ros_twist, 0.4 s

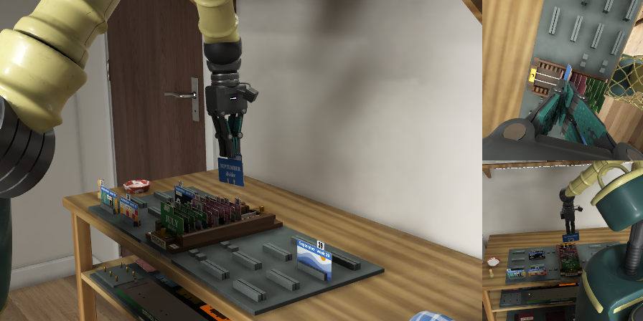R 713 -158 206, -4 -8 -100, -93 36 1, 1. Camera -486 -1029 541, 80 56 -24, 57 -82 -2

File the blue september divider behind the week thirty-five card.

twist: {linear: {x: 0.052, y: 0.025, z: -0.142}, angular: {x: -0.05, y: 0.02, z: 0.00}}
gripper: {position: 0.000}
